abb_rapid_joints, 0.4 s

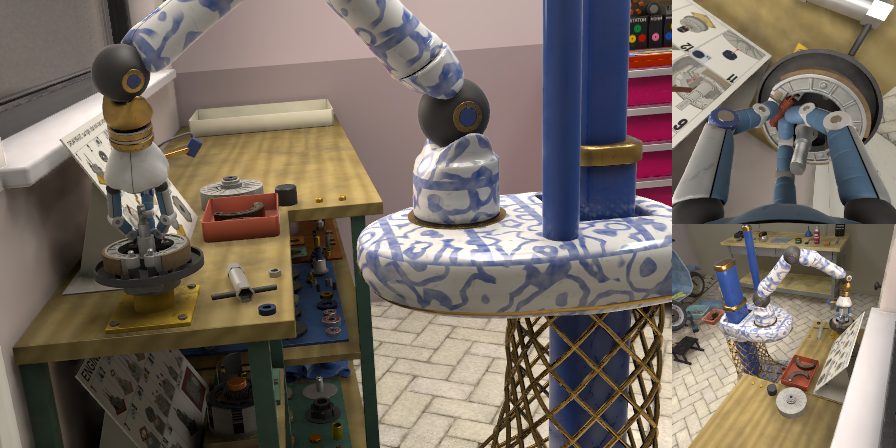R joints -12 33 11 91 -27 63 -55, 544 90 915, 5 -31 -95, 1 95 -31, 6, tips 0 -15 146, 6 6 143, -6 6 143. Torso joints 479. Camera 325 1209 1225, -5 -96 -28, -99 8 -7
MoveAbsJ [-11.6,33.1,11.0,91.0,-26.8,63.4,-55.3], vmax, fine, tool0;
g_MoveTo 5.6;
Set_thumb [0.0,-15.4,146.0];
Set_index [6.5,6.1,142.7];
Set_middle [-5.6,5.9,143.1];
Set_torso [478.7];

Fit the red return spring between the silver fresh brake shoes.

MoveAbsJ [-11.3,34.1,11.4,89.7,-26.1,65.0,-56.7], vmax, fine, tool0;
g_MoveTo 0.0;
Set_thumb [0.0,-3.2,140.1];
Set_index [-1.3,-0.5,137.4];
Set_middle [2.1,-1.7,137.6];
